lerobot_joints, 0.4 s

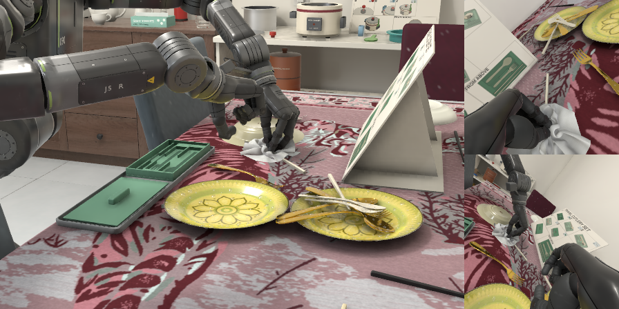R joints 34 74 -31 114 102 -41 -32, 459 -255 888, 21 27 -94, 57 74 34, 8, tips 18 31 107, 18 64 108, 6 43 74, -10 40 66, -21 39 60. L joints 94 26 -112 91 71 -35 40, 527 18 769, -11 -5 -99, -78 63 6, 0, tips 15 -41 125, 24 -50 126, 3 -46 125, -10 -43 56, -22 -42 51. Torso joints 227. Base. Camera 479 -1302 1197, -3 95 -32, 100 3 -1
{"right_j1.pos": 33.8, "right_j2.pos": 74.1, "right_j3.pos": -31.4, "right_j4.pos": 114.2, "right_j5.pos": 102.4, "right_j6.pos": -41.3, "right_j7.pos": -32.1, "right_grip.pos": 8, "right_thumb_x.pos": 17.6, "right_thumb_y.pos": 30.7, "right_thumb_z.pos": 106.7, "right_index_x.pos": 17.6, "right_index_y.pos": 63.8, "right_index_z.pos": 107.7, "right_middle_x.pos": 6.4, "right_middle_y.pos": 43.3, "right_middle_z.pos": 74.0, "right_ring_x.pos": -9.9, "right_ring_y.pos": 40.4, "right_ring_z.pos": 66.0, "right_little_x.pos": -21.2, "right_little_y.pos": 39.0, "right_little_z.pos": 59.6, "left_j1.pos": 93.8, "left_j2.pos": 26.3, "left_j3.pos": -111.7, "left_j4.pos": 90.7, "left_j5.pos": 70.9, "left_j6.pos": -35.4, "left_j7.pos": 39.6, "left_grip.pos": 0, "left_thumb_x.pos": 14.7, "left_thumb_y.pos": -40.9, "left_thumb_z.pos": 125.0, "left_index_x.pos": 24.4, "left_index_y.pos": -50.0, "left_index_z.pos": 125.7, "left_middle_x.pos": 3.1, "left_middle_y.pos": -46.0, "left_middle_z.pos": 124.9, "left_ring_x.pos": -10.4, "left_ring_y.pos": -42.6, "left_ring_z.pos": 56.1, "left_little_x.pos": -21.9, "left_little_y.pos": -42.0, "left_little_z.pos": 50.9, "t1.pos": 227.4, "forward.pos": 0.0, "left.pos": 0.0, "turn_left.pos": 0.0}

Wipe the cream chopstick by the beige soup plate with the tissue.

{"right_j1.pos": 33.9, "right_j2.pos": 74.0, "right_j3.pos": -31.4, "right_j4.pos": 114.2, "right_j5.pos": 102.4, "right_j6.pos": -41.3, "right_j7.pos": -32.1, "right_grip.pos": 8, "right_thumb_x.pos": 17.4, "right_thumb_y.pos": 30.9, "right_thumb_z.pos": 107.1, "right_index_x.pos": 17.7, "right_index_y.pos": 63.4, "right_index_z.pos": 107.7, "right_middle_x.pos": 6.2, "right_middle_y.pos": 43.4, "right_middle_z.pos": 73.9, "right_ring_x.pos": -10.0, "right_ring_y.pos": 39.8, "right_ring_z.pos": 65.7, "right_little_x.pos": -21.3, "right_little_y.pos": 39.4, "right_little_z.pos": 59.2, "left_j1.pos": 91.3, "left_j2.pos": 20.6, "left_j3.pos": -108.5, "left_j4.pos": 80.1, "left_j5.pos": 85.5, "left_j6.pos": -36.3, "left_j7.pos": 27.7, "left_grip.pos": 0, "left_thumb_x.pos": 17.2, "left_thumb_y.pos": -60.3, "left_thumb_z.pos": 117.5, "left_index_x.pos": 21.2, "left_index_y.pos": -41.2, "left_index_z.pos": 122.2, "left_middle_x.pos": 4.8, "left_middle_y.pos": -39.2, "left_middle_z.pos": 121.0, "left_ring_x.pos": -10.1, "left_ring_y.pos": -42.2, "left_ring_z.pos": 56.2, "left_little_x.pos": -21.4, "left_little_y.pos": -41.7, "left_little_z.pos": 50.4, "t1.pos": 227.6, "forward.pos": 0.0, "left.pos": -0.1, "turn_left.pos": 0.0}
